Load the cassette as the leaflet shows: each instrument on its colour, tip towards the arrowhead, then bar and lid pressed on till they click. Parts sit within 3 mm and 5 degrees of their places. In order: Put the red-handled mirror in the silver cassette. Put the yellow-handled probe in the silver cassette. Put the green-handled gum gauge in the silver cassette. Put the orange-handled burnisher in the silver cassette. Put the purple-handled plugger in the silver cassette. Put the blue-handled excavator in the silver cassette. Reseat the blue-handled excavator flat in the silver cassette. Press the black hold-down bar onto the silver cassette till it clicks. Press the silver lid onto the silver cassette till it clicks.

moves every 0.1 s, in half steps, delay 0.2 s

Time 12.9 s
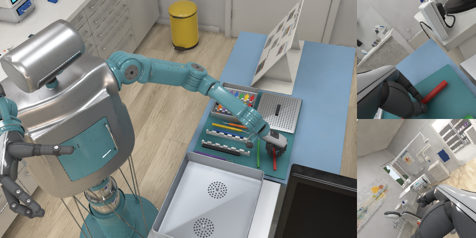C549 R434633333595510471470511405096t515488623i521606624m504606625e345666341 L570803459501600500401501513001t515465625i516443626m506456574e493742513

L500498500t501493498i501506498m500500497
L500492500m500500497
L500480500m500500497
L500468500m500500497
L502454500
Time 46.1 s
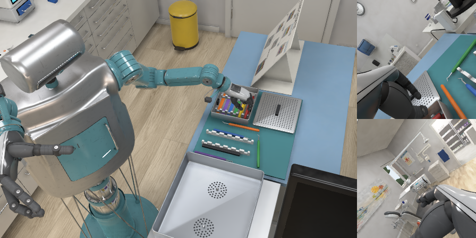C549 R434633333595510471469511405096t515488623i521606624m504606625e345666341 L545785505528596505407525528008t515469624i515437626m507456574e443760531

L521506399490494500500
L523514403490494508500
L524520411493494518500
L520524427497494528500
L517526445502496532500
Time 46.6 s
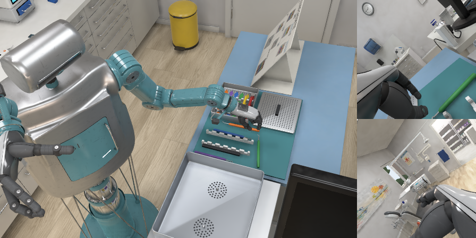C549 R434633333595510471469511405096t515488623i521606624m504606625e345666341 L551786478528596498406528519008t515470624i515437626m507456574e452769512

L512530463503496528500
L509532478503498522500
L503522490501500514500
hold
hold
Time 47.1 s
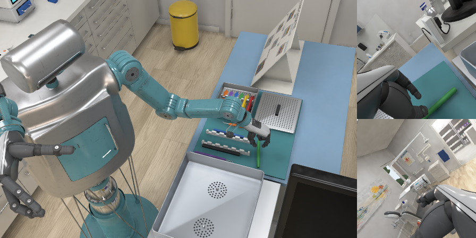C549 R434633333595510471470511405096t515488623i521606624m504606625e345666341 L554794464504600500401504515008t515470624i515437626m507456574e467768500

hold
L500518498
L500534498
L500536498
L500530500
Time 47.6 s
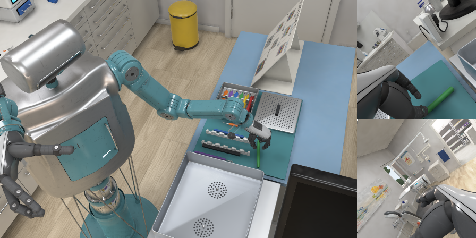C549 R434633333595510471470511405096t515488623i521606624m504606625e345666341 L554796463502600500401502515008t515470624i515437626m507456574e468768499

L500522500
L500516500
hold
hold
hold
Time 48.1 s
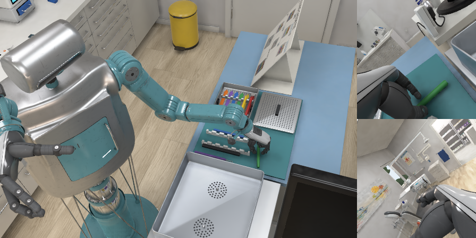C549 R434633333595510471470511405096t515488623i521606624m504606625e345666341 L554804463501600500401501515008t515470624i515437626m507456574e466769499

Lt500495500i500505500
hold
Li500506500
Lt501496500i501506500
Lt501498500i501506500
Lt501498499i501504498
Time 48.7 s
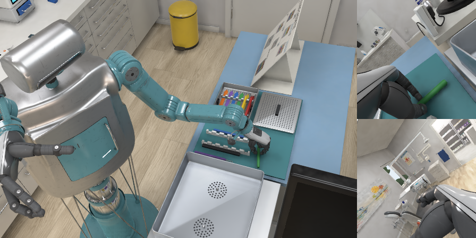C549 R434633333595510471470511405096t515488623i521606624m504606625e345666341 L554804463502600500401502515002t515465624i516441626m507456574e466769499

L500502500t500494498i501507497m500500498
Lt501489496i502510495m500500497
L500498500m500500497
L500494500t501491498i501507498m500500497
L500486500m500500497
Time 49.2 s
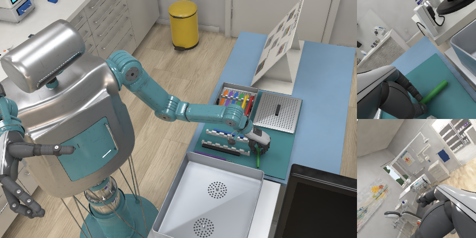C549 R434633333595510471470511405096t515488623i521606624m504606625e345666341 L554804463502600500401502515000t515465624i516444625m507456572e466769499

L500474500m500500497
L500462500
L500448500m500500497
L500454500
hold
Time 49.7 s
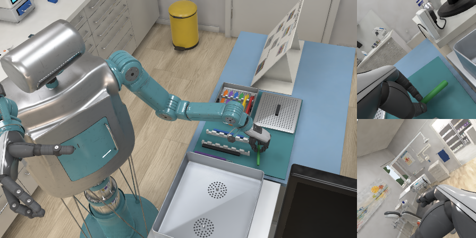C549 R434633333595510471470511405096t515488623i521606624m504606625e345666341 L554798463502600500401502515000t515464624i516444626m507456568e467769499

Lm500499498
hold
hold
L495478516499500486500
L488458535497502472500
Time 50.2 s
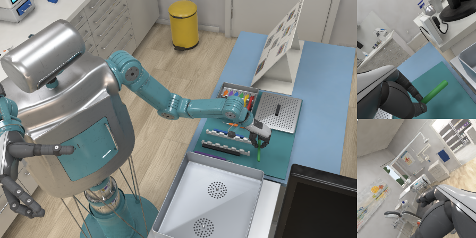C549 R434633333595510471470511405096t515488623i521606624m504606625e345666341 L554793463501600500401502515000t515464624i516444626m507455565e469768499

L481460555496504466500
L479470569500506466500
L476478585505508476500
L475484597509508486500
L477490603510508494500
